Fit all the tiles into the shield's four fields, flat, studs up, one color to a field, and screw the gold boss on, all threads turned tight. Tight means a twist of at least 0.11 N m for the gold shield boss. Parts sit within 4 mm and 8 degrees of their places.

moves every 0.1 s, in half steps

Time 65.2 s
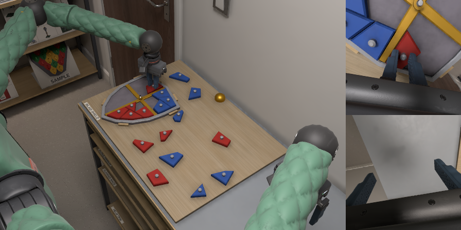C544 R568703382500600500441500581110e492646280 L473759562500600500418500557020e353692600

L499464503
L513464512502496499500
L530478523500494500505
L558488542500490500500e558496490
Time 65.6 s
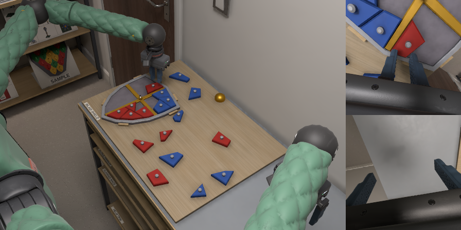C544 R568703382500600500441500581110e492646280 L478753565500600500416500554025e355690600

L581494557500486500500e576496486
L592498565500484500500e583500482
L589506564501484497500
L568512549501486497500
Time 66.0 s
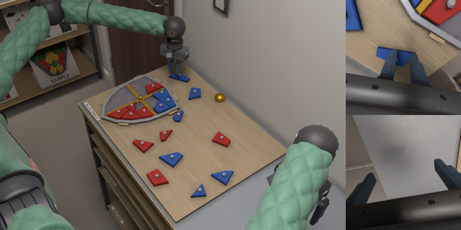C544 R568703382500600500441500581110e492646280 L497754579500600499410500544025e370690597

L541514531502492499500
L517508516502496499500
hold
hold
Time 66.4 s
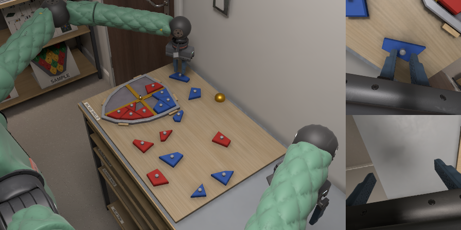C544 R568703382500600500441500581110e492646279 L501756581500600500409500542025e375691595

L498498501
L498500501
L498512501
L498522501
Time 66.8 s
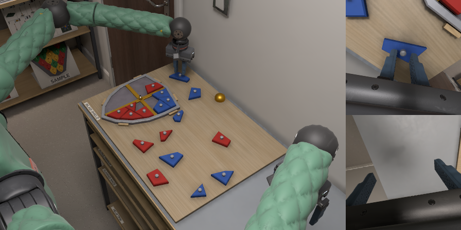C544 R568703382500600500441500581110e492646279 L501758581500600500409500542025e375692595

L498522501
L498512501500500500475
L498504501
L497500499
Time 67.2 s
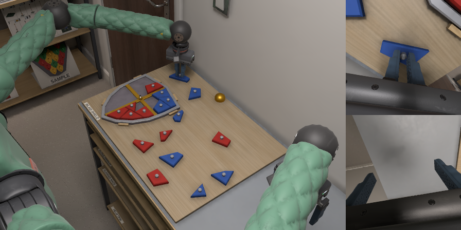C544 R568703382500600500441500581110e492646279 L501761582500600500409500542011e375694595

hold
hold
hold
L498492501
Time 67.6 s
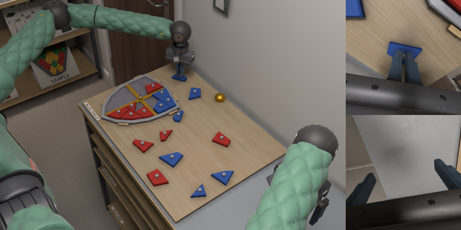C544 R568703382500600500441500581110e492646279 L501761582500600500409500542007e375694595

L498472501
L495450498499498498500
L483448489499494498500
L467462479500486500500
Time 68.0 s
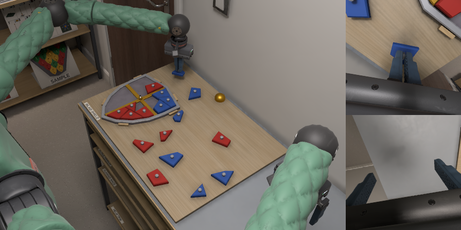C544 R568703382500600500441500581110e492646279 L499753580500600500408500539005e373691596

L441474460500474500500e466486508
L417482444500464500500e446484512
L404490435500460500500
L405496434498460501500
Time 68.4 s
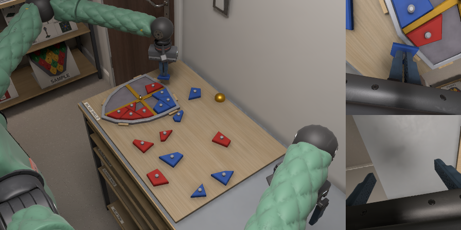C544 R568703382500600500441500581110e492646279 L482750568501600501401501513005e360687599

L405498434498460501500
L405500434498460501500e447502507
L405500432498458501500e445498506
L405498434498458501500e448500504
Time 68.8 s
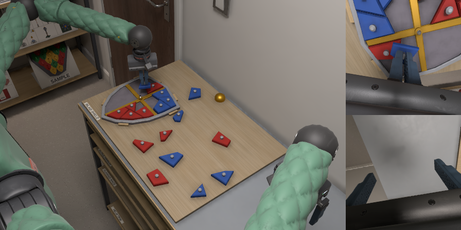C544 R568703382500600500441500581110e492646280 L462750554501600501402501482005e346687601

L404498435498460501500e445504503
L403498433498460501500e447504502
L405502432498458501500e455508500
L409504436498460501500e457504500
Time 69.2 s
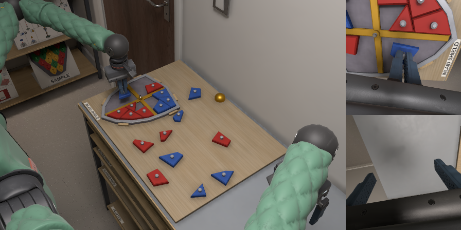C544 R568703382500600500441500581110e492645280 L442750539501600501411501454005e333687601

L428510452498470501500
L454512467499480503500
L478518484
L491524496
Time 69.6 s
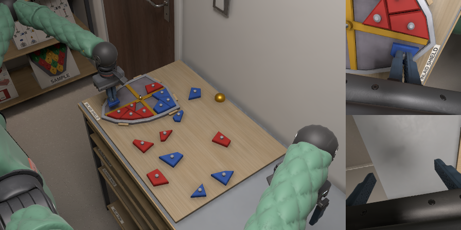C544 R568703382500600500441500581110e492645280 L434754533500600500418500443005e328688601

L496516500
L498502501499500498500
hold
hold
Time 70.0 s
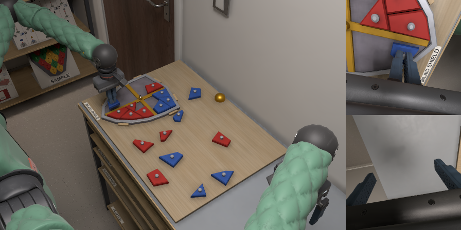C544 R568703382500600500441500581110e492645280 L434755534500600500418500443005e327690601

L496502502
L495506503
L494510501
L496514500
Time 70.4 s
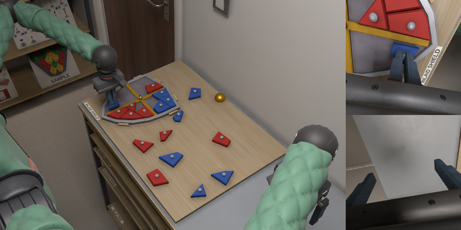C544 R568703382500600500441500581110e492645280 L433757534500600500418500443005e327690601

L497514499
L498512501500498500514
L498506501
hold
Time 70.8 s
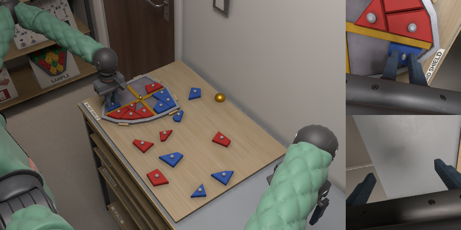C544 R568703382500600500441500581110e492645280 L433759534500600500418500442019e327692601

hold
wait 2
L498480501
L500464500
L514466493500498500500e527480500
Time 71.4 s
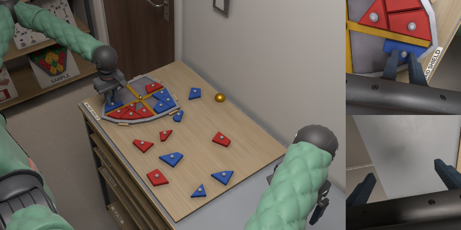C544 R568703382500600500441500581110e492645280 L433756534500600500418500442019e327691601

L534478483500492500505
L569486472500484500500
L596492460500478500500
L610496452500476500500e640488489
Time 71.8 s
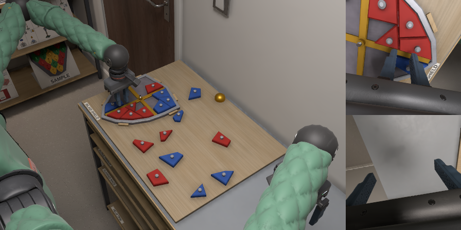C544 R568703382500600500441500581110e492645280 L447753528500600500425499434024e345687601

L609498453501476497500e634488481
L607496454501476497500e629490475
L609496453499474498500e629494467
L607498454500474500500
